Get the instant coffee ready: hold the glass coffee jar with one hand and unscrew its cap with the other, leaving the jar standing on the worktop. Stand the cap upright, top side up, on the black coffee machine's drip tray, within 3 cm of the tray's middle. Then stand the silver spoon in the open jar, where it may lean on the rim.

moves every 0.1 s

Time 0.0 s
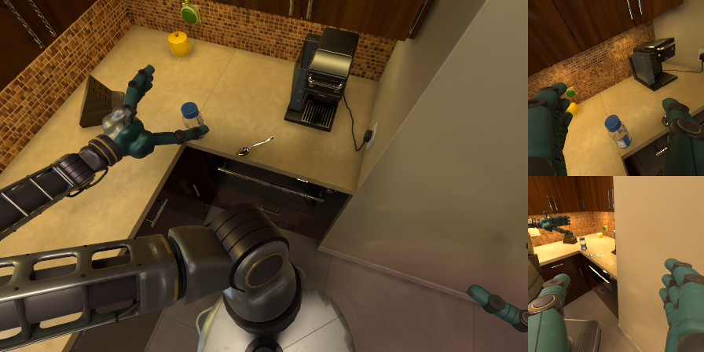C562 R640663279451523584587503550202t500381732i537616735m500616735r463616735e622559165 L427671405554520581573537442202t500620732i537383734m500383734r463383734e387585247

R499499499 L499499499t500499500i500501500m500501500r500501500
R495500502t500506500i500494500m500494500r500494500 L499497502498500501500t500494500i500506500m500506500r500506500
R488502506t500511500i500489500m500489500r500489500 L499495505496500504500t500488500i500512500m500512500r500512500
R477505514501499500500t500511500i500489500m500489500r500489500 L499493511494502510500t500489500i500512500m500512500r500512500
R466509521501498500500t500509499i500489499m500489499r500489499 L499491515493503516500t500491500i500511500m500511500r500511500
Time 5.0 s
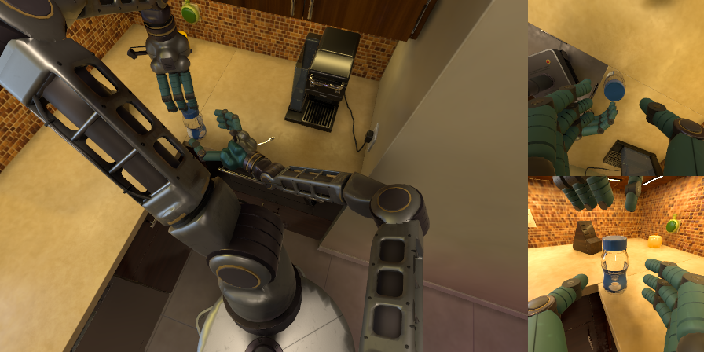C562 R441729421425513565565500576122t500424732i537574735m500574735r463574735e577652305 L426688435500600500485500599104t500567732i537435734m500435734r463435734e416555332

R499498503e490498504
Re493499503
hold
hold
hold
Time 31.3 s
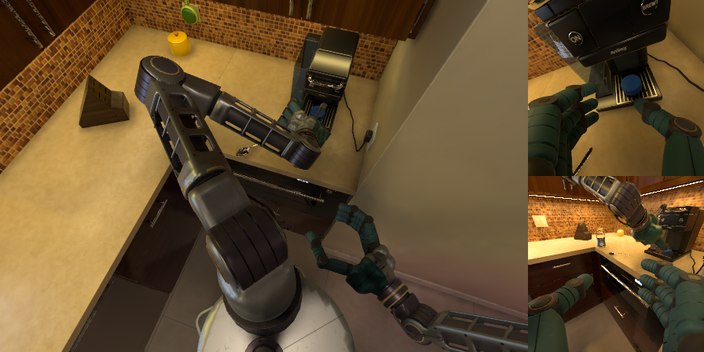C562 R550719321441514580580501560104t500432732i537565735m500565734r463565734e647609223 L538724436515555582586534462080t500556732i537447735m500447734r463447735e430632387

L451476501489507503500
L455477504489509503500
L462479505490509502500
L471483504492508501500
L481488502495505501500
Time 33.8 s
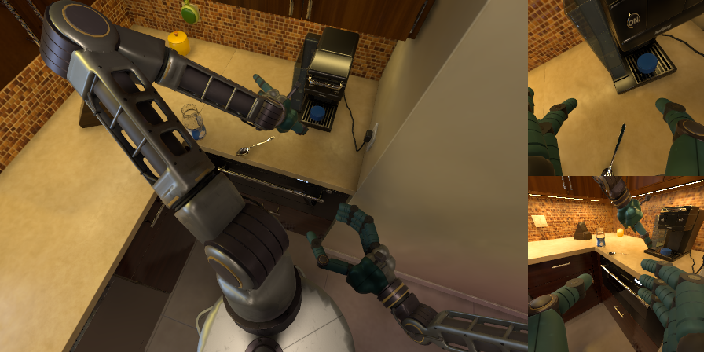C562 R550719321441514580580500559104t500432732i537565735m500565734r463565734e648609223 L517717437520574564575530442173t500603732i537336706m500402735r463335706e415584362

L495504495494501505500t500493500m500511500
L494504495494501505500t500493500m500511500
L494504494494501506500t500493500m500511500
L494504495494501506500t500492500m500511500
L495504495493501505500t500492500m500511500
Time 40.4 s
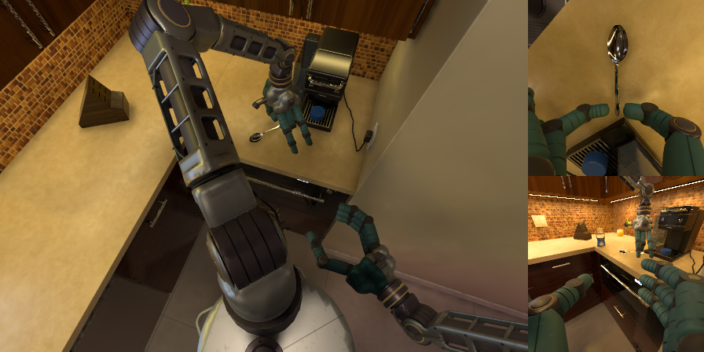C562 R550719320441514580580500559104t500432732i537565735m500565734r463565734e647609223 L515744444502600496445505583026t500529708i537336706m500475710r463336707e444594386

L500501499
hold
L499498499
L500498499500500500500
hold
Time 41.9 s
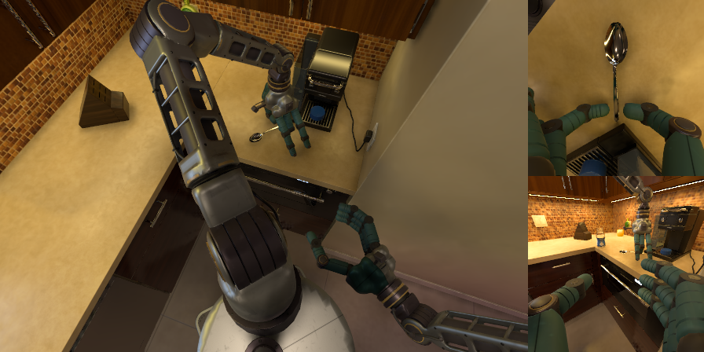C562 R550719320441514580580500559104t500432732i537565735m500565734r463565734e647609223 L514749444503600496446505584026t500529708i537336706m500475710r463336707e443598387

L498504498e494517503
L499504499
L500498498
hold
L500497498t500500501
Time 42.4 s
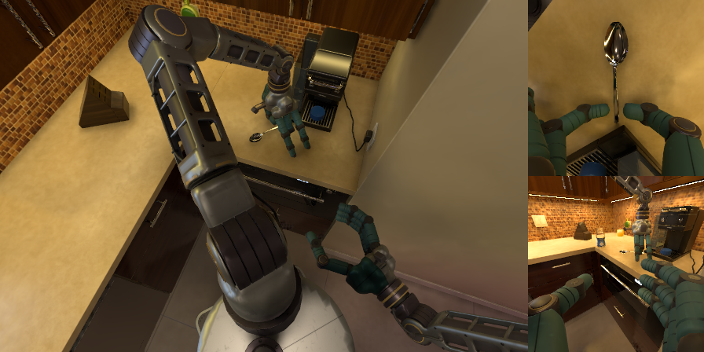C562 R550719321441514580580500559104t500432732i537565735m500565734r463565734e647609223 L513750444502600496446505584026t500529707i537336706m500475710r463336707e441601387

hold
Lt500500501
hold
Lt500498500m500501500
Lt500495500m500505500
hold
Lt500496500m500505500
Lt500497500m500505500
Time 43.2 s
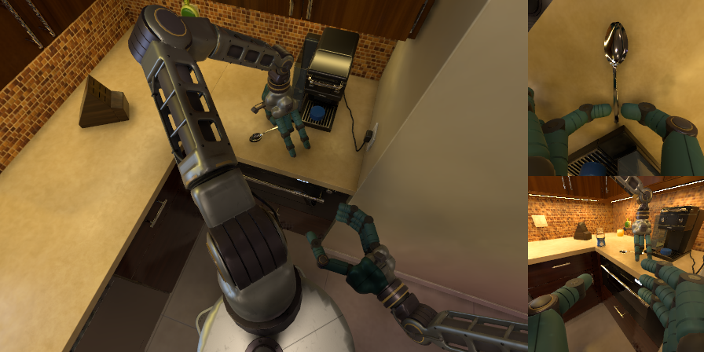C562 R550719320441514580580500559104t500432732i537565735m500565734r463565734e647609223 L513750444503600496446505584016t500524708i537336706m500480710r463336707e441601387

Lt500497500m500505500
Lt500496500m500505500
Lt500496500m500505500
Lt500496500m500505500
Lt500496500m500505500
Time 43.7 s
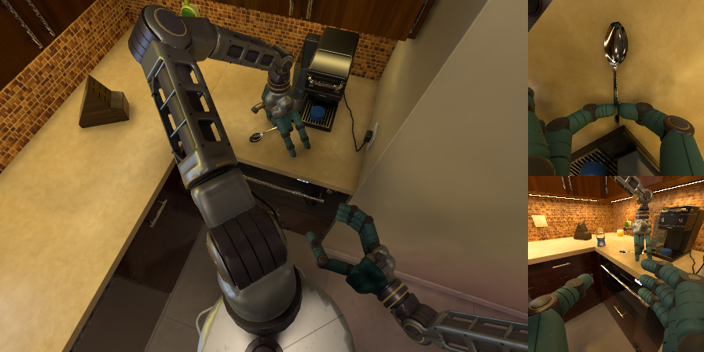C562 R550719320441514580580500559104t500432732i537565735m500565734r463565734e647609223 L513750444503600496446505584004t500519708i537336706m500487710r463336707e441601387

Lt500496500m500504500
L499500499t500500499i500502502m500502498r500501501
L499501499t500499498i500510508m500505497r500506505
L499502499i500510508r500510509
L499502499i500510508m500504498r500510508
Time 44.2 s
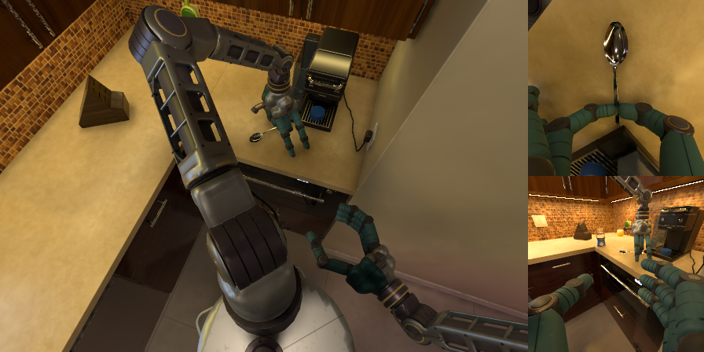C562 R550719321441514580580500559104t500432732i537565735m500565734r463565734e647609223 L513750444503600496446505584002t500518707i537344713m500488710r463341712e441601387

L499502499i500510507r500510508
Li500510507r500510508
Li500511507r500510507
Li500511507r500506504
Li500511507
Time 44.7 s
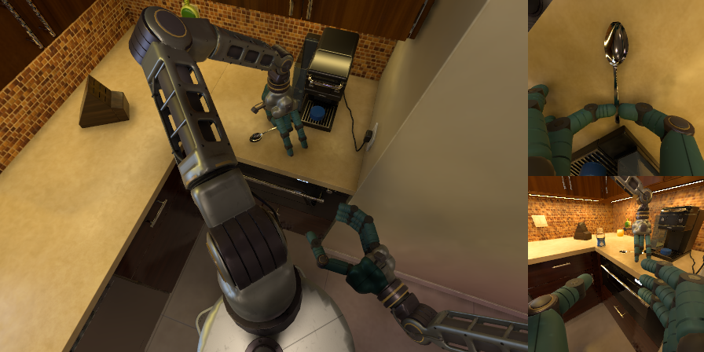C562 R550719321441514580580500559104t500432732i537565735m500565734r463565734e647609223 L514750444503600495446506584002t500519707i537355721m500488710r463353720e440602388

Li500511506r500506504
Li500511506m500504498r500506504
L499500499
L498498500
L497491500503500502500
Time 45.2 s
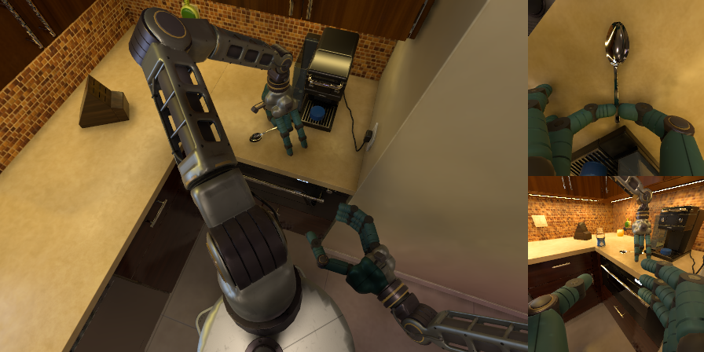C562 R550719321441514580580500559104t500432732i537565735m500565734r463565734e647609223 L514750444504600494446507584002t500519707i537359723m500488710r463356723e440602387

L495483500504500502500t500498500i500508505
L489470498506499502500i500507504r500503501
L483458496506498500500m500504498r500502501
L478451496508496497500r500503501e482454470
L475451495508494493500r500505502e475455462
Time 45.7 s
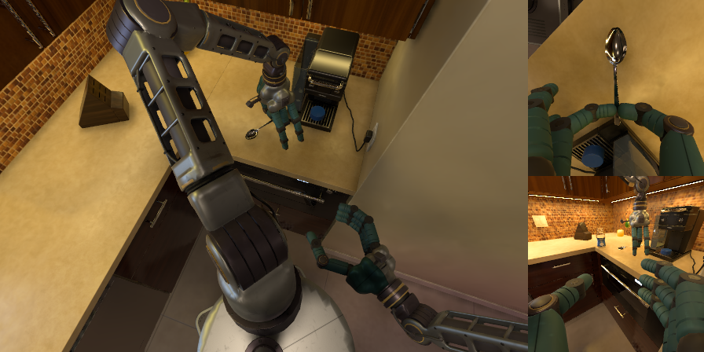C562 R550719320441514580580501560104t500432732i537565735m500565734r463565734e647609223 L508735444503600504443499582001t500518707i537368728m500489710r463361725e436585378

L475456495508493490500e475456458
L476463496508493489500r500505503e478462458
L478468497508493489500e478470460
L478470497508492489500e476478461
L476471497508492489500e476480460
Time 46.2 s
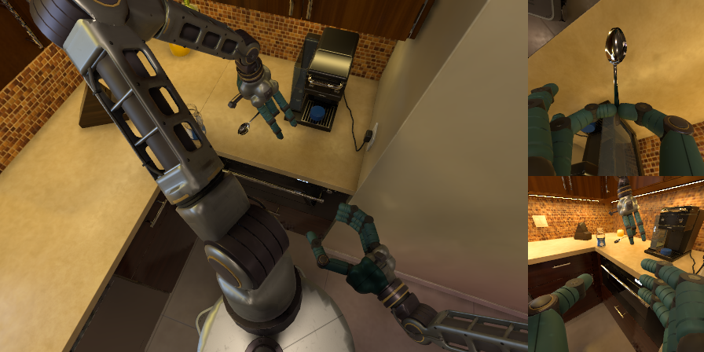C562 R550719321441514579580501560104t500432732i537565735m500565734r463565734e647609223 L497717443519596522432497573001t500518707i537368728m500489710r463368729e425564356

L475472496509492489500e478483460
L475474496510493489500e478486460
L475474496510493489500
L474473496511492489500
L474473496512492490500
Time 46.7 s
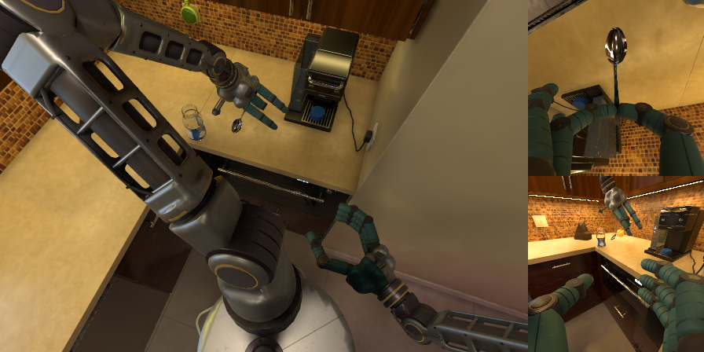C562 R550719321441514579580501560104t500432732i537565735m500565734r463565734e648610223 L486704441531586541422498562001t500518707i537368728m500489710r463368729e417554334

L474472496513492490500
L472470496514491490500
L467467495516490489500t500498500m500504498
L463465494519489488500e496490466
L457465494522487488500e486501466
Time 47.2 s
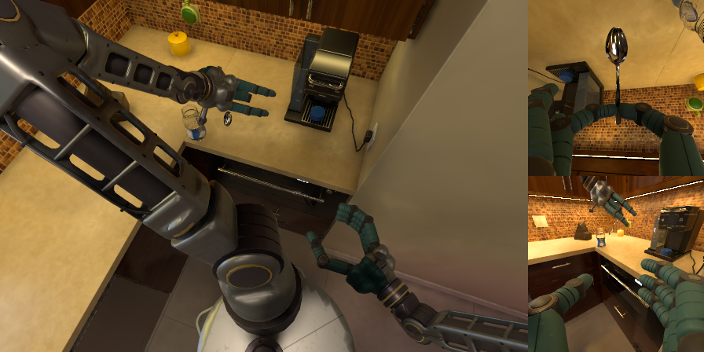C562 R550719321441514579580501560104t500432732i537565735m500565734r463565734e648610224 L471688440535566567412499548000t500518708i537368728m500490710r463368729e416545315

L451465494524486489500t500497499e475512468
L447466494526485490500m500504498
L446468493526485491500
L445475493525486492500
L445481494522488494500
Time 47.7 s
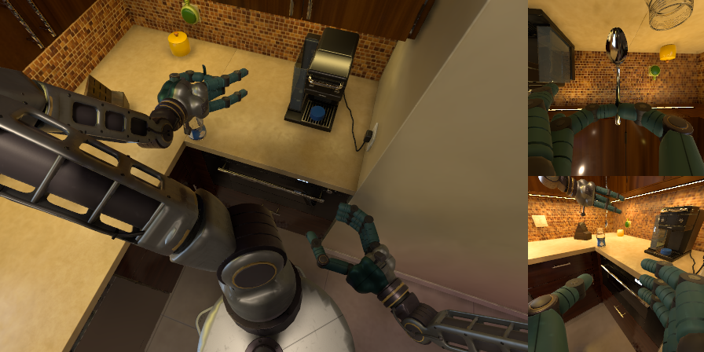C562 R550719321441514580580501560104t500432732i537565735m500565734r463565734e648609224 L446671438523527594403500524000t500517708i537368728m500490710r463368729e401556299

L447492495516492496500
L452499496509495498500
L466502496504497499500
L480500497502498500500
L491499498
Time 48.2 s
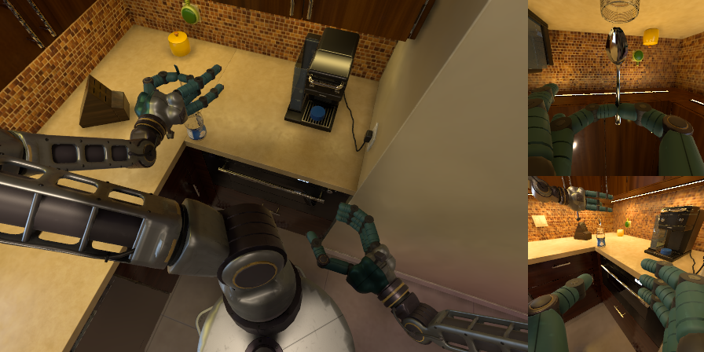C562 R550719321441514580580500559104t500432732i537565735m500565734r463565734e648609224 L427670437516511598401500516000t500517708i537368728m500490710r463369729e389571288

hold
hold
hold
L501501496501500501500
L502505494503500501500
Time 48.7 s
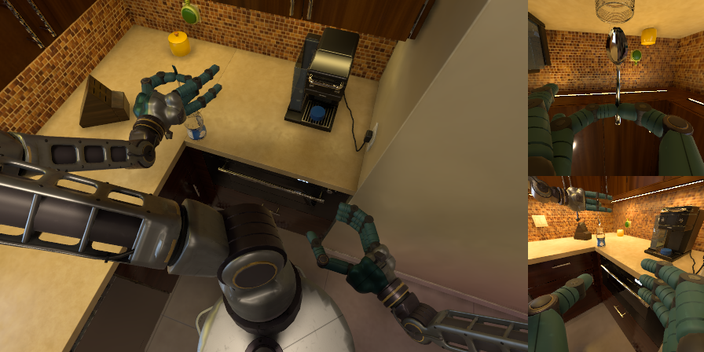C562 R550719321441514580580500559104t500432732i537565735m500565734r463565734e648610224 L426670437515511598401500515000t500517708i537368728m500490710r463369729e388572288

L501511494504500501500
L501516496e486528505
L500521497502500500500e486528507
L500524498
L500530498
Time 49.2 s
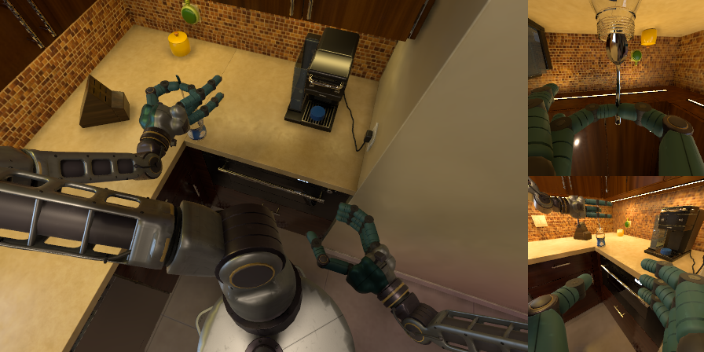C562 R550719321441514580580500559104t500432732i537565735m500565734r463565734e648609224 L427680435515506599401498515000t500517708i537368728m500490710r463369729e381586290

L500535498
L499540497
L500541498e488539508
L500537498t500497498m500503499e492534511
L500531498e494527508
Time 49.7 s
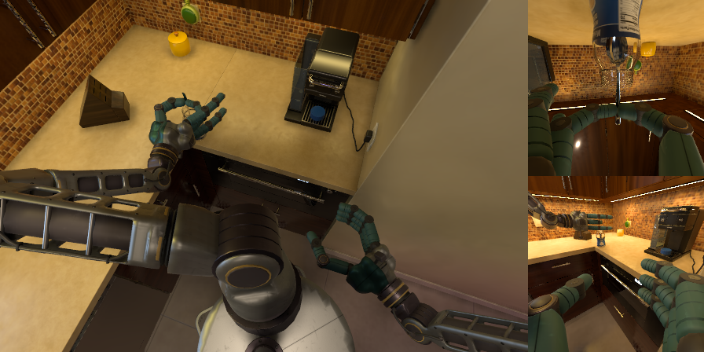C562 R550719321441514580580500559104t500432732i537565735m500565734r463565734e648609224 L427700435515505599401498515000t500517708i537368728m500490710r463369729e374607293

L499521498
L499513498
hold
hold
L499498499
